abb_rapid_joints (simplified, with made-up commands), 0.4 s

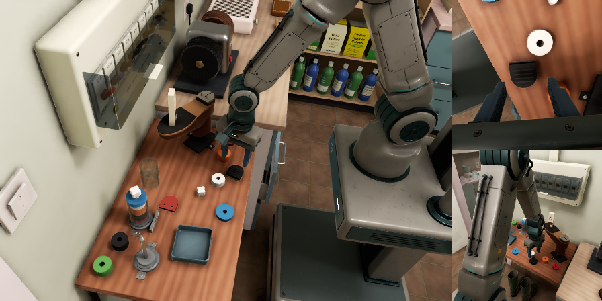R joints -10 26 -4 127 3 28 113, 453 45 74, 0 -1 -100, 94 -33 0, 54. Torso joints 412. Camera 445 702 790, 4 -69 -73, -99 -13 7
MoveAbsJ [-10.2,25.7,-4.0,126.6,3.0,27.8,113.4], v10, fine, tool0;
g_MoveTo 54.1;
Set_torso [411.9];

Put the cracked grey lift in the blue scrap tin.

MoveAbsJ [-8.1,17.7,-7.2,118.9,2.9,43.7,112.9], v300, fine, tool0;
